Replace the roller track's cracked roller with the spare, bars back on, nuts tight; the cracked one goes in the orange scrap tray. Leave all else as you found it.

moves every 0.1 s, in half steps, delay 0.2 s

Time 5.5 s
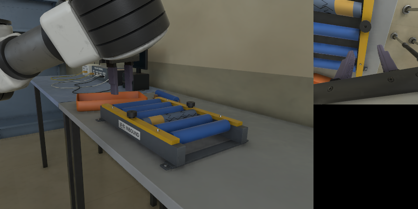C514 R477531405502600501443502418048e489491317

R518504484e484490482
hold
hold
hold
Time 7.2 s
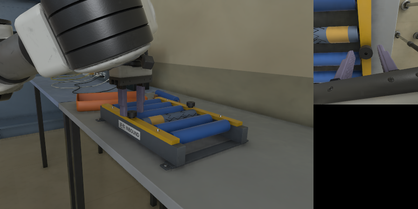C514 R483544400500600500429500430048e486494310

R500502500502610500500
R500502500502610500500e494488499
R500500500500610500500e500498500
R500500500500608500500e504506502
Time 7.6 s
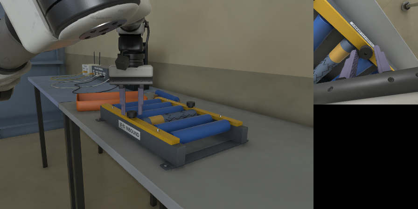C514 R483545400500600500400500501034e482486309

R500500500500608498500e500498500
R500502500502610498500e500504498
R500502500502610500500e496496498
R500502500500610500500e502504500
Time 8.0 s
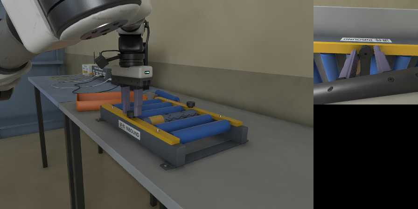C514 R483545400500600500431500572034e482486310

R500500500500610500500
R500502500500610500500e500500500
R500502498500608498500
R500502500500608498500e502504498
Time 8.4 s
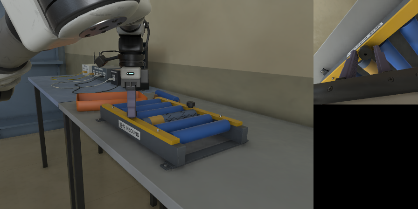C514 R483545400500600500504500600034e482485310

R500500500502610498500
R500500500502610500500
R500500500500602500484
R500500500500566500500
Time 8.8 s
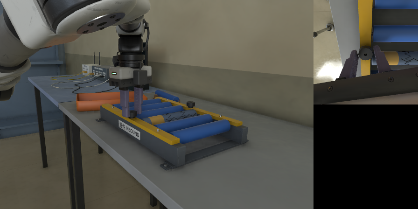C514 R483545400500600500574500567034e482484310

R500500500500520500500
R500500500500460500500
R500500502500412500500
R500502502500390500500
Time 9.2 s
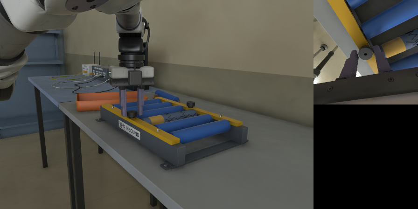C514 R483545400500600500593500538029e479479310

R500502502500388502500e520548498
R500502500500388502500
R500502500500386502500
R498502500498386502500
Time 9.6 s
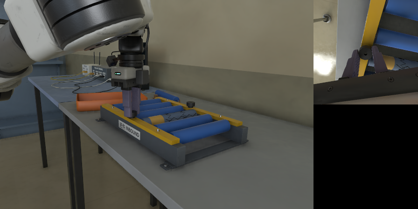C514 R483545400500600500540500592027e483488309

R498502500498386502500e517546508
R498502500498386502500
R498502500498386502500e505510507
R498502500498388502500e502498504
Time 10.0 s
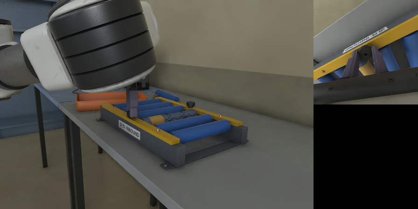C514 R483545400500600501459499591027e487499310

R498502500498388500500e500494502
R500502498496386500500e502496502
R500502498496386500500e504502504
R500502498498386500500e500496504
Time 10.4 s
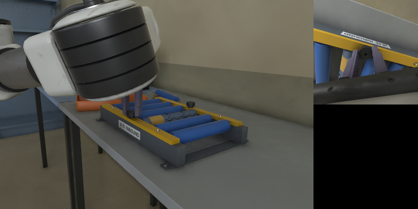C514 R483545400500600501405500532027e488501310

R500502498498386500500e502502504
R500502498498388500500e498490500
R500502498498388500500e500498500
R500502498498388500500e500496502
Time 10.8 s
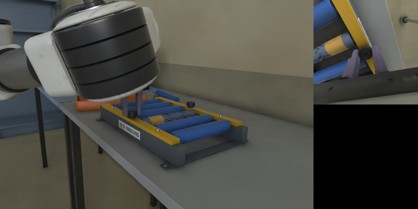C514 R483545400500600501413500452027e488502311

R502502500498386500500e502498504
R502502500498386500500e503504506
R502502500496386500500e502492504
R502502500496388500500e506504505
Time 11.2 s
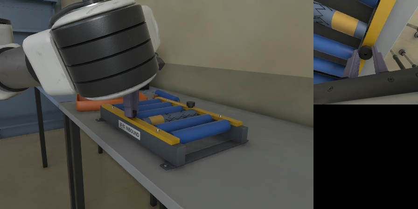C514 R483545400500600501476501403027e488501310

R502502500498388500500e500492502
R502502500498386500500e502498502
R502502500498386500500e500494500
R502502500498388500500e502496504
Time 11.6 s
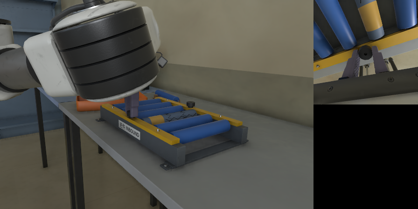C514 R483545400499600501555501416027e488501310

R502502502498394500510
R500502502498430498507e508516505
R500502502498472498500
hold
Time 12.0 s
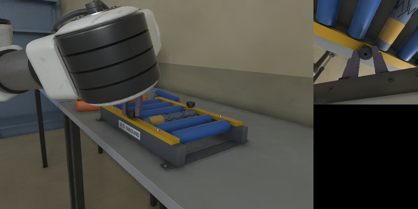C514 R483545400499600500598501479027e488503311

hold
hold
R502500500500500500500
hold
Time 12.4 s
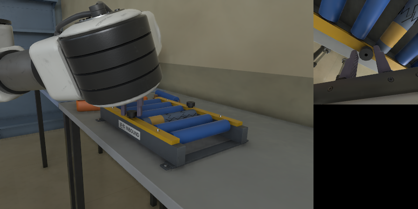C514 R483545400500600500599500484034e489503311

R500500500
hold
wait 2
R500500500500546500500
R500500500502592498500e487464491
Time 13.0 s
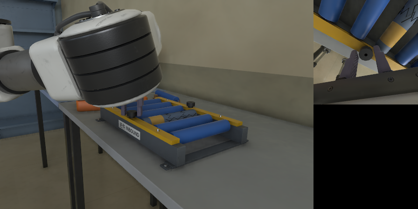C514 R483545400500600500599500484034e489503311

R500500500502610498500
R500500498500612500500e483452490
R500500500500612500500
R500498500500612498500e482450496
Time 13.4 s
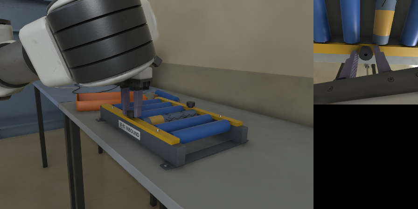C514 R483545400500600500571500430034e487498310

R500500500502612500500e478448496
R502500500502612500500e486470499
R500500500500612500500e496490500
R500500500500612500500e502502500
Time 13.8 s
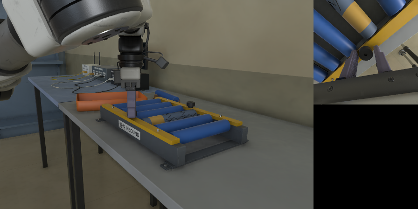C514 R483545400500600500497500400034e483487309

R500500500500612498500e500498500
R500500500500612498500e502504500
R500500500500612500500e500500500
R500500500502612500500e498498500
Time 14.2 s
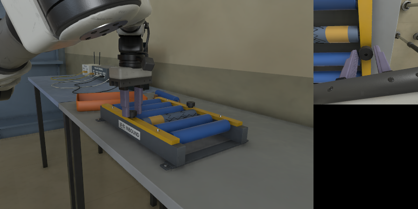C514 R483545400500600500425500434034e482486309

R500500500500614500500e498494500
R500500500500614500500e500500500
R500500500500612498500e500498500
R500500500500612498500e502504498
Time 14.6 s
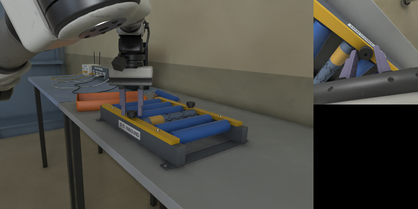C514 R483545400500600500401500511034e482485310

R500500500500612500500e500498500
R500500500502612500500e498500498
R500500500502612498500e496496498
R500500500500612498500e502502500
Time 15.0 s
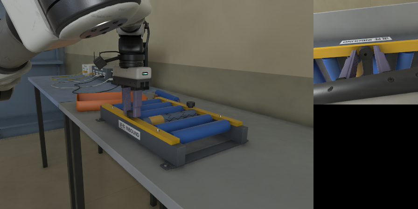C514 R483545400500600500440500580034e482485310

R500500500500612500500e500498500
R500500500502612500500e502510498
R500500498502612500500
R500500500500612500500e500498500
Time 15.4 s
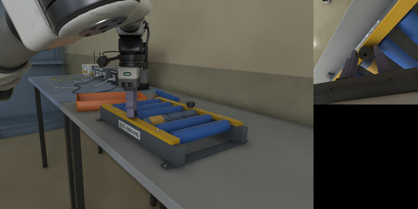C514 R483545400500600500517500598034e482485310

R500500500500614498500e500496502
R500500502500606498488
R500500500500568500500
R500500500500520500500
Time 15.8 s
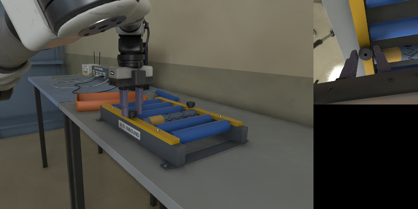C514 R483545400500600500584500554034e482485310

R500500500500460500500
R500500500500414500500e514538497
R500500500500392502500
R500500500500388502500
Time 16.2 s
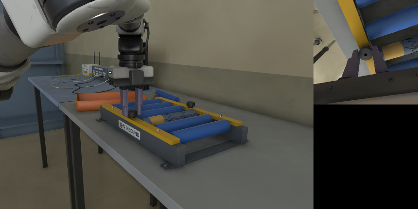C514 R483545400500600500584500555027e482484310

R500500500500388502500e518548504
R500500500498388502500
R500500500498388502500
R500500500498386502500e513534507
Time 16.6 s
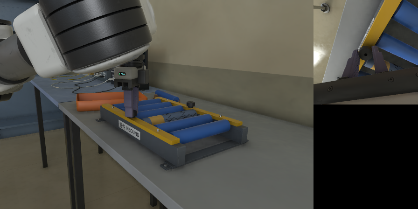C514 R483545400500600500517500598027e485494310

R500500500498386502500e504504502
R500500500498388500500e502500502
R500500500498388500500e498490498
R500500500498388500500e502500502
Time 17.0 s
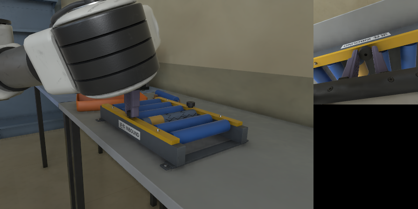C514 R483545400500600500439500579027e488501311

R500500500498388500500e500496500
R500500500498388500500e500496500
R500500500498388502500e502500500
R500500500498386502500e500494500
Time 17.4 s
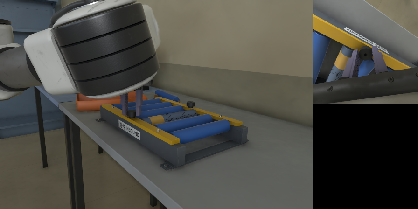C514 R483545400500600500401500510027e488501311

R500500500500386502500e502506502
R500500500500388502500e500500502
R500500500498388502500e502500502
R500500500498388500500e500496502
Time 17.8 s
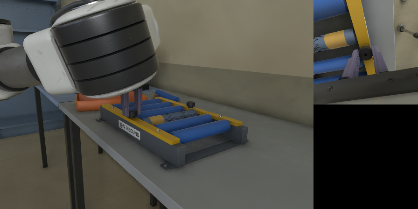C514 R483545400500600500425500434027e488501310

R500500500498388502500e502498502
R500500500498388502500e504504504
R500500500498386500500e500494500
R500500500498386500500e504504504
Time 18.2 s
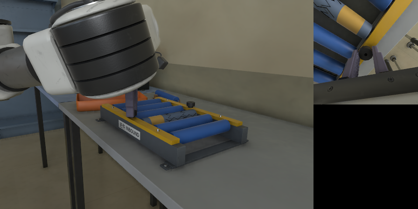C514 R483545400500600500497500400027e487501310

R500500500498388500500e500494502
R500500500498388500500e502500502
R500500500498388500500e507518507
R500500500498394500510
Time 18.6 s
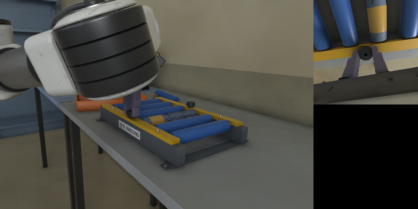C514 R483545400500600500571501430027e488501311

R500500500498432500507
R500500500500472500500e502506502
hold
hold
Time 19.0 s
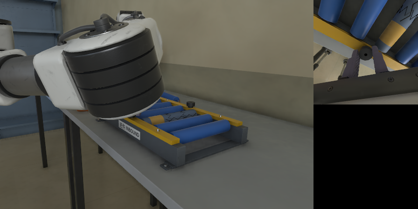C514 R483545400500600500599500483027e489506312

hold
hold
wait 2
R500500500500546500500
R500500500500590500500e491466493
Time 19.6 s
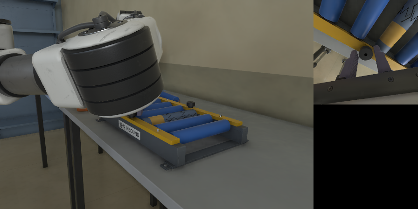C514 R483545400500600500599500484034e489506312

R500500500500610498500
R500500500500612498500e485452492
R500500500500614500500
R500500500500612500500e482448494
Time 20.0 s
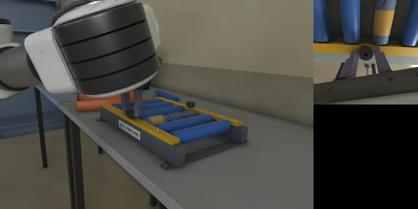C514 R483545400500600500571500430034e488500311

R500498500502612498500
R500498498500612498500e480450496
R500500498500612500500
R500500500502612500500e492484501
